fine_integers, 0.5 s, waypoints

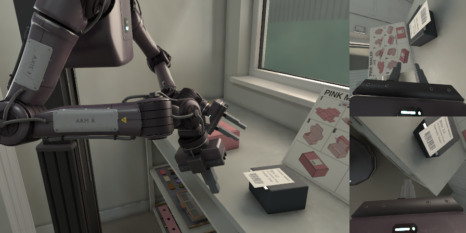R 359 -260 100, 37 0 -93, 87 -34 35, 0. L 475 -20 146, 81 -38 -44, -44 10 -89, 35. Base. Camera 267 -810 477, 0 95 -32, 100 -1 -3
35859,-26011,9986,23669,16608,4504,0,47466,-1995,14582,-13191,18801,-12388,3547,0,0,0

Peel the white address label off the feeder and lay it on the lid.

35843,-26040,9965,23673,16611,4504,0,40849,-10624,12003,-9695,17737,-15251,3587,-1,-4,0
